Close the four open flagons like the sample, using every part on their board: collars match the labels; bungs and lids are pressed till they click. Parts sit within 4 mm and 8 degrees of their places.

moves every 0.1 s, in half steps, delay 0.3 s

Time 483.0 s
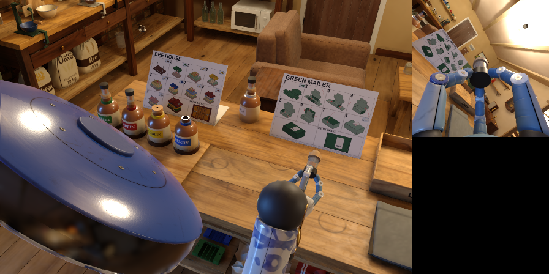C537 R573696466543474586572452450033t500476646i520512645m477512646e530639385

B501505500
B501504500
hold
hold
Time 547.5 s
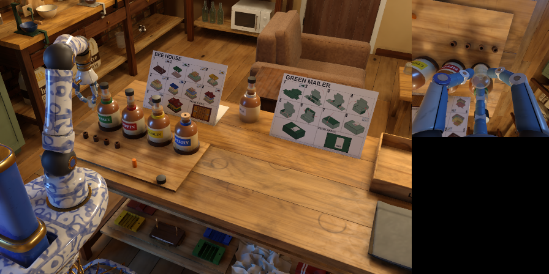C537 R381718615500600501433499574028t500479646i519511646m481511646e379635532

R610476479
R610482479
R610486479
R611490478
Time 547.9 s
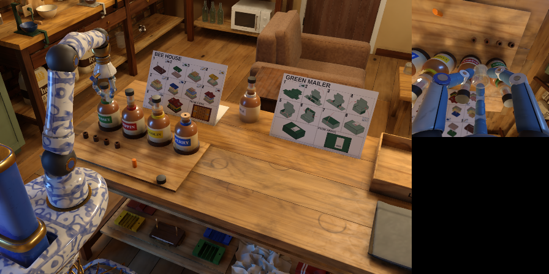C537 R401712612499600500433499574028t500479646i519511646m481511646e384634528

R611492478
R613494477
R613494477
R611494478
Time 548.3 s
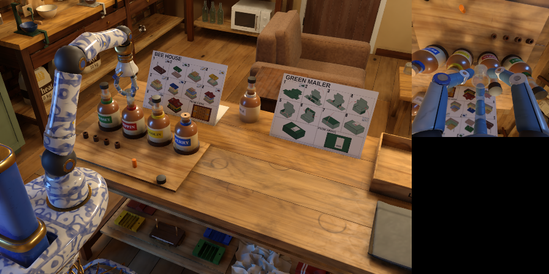C537 R424709608499600500433499574028t500479646i519511646m481511646e391636529

R611496478
R610500477
R610506477
R606514477
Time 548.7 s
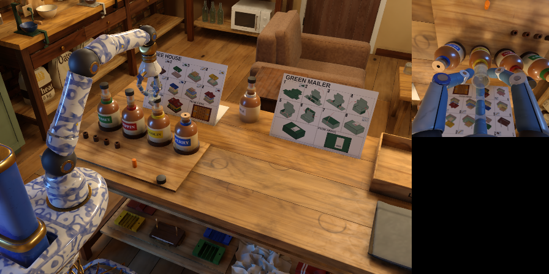C537 R448707604499600500433500574028t500479646i519511646m481511646e401640532

R592528481
R570538485
R539538487
R514532492
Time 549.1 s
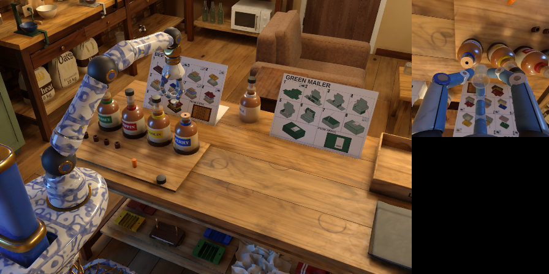C537 R471710600499600500433500574028t500479646i519511646m481511646e414649536

R500518496
R498508497
hold
hold
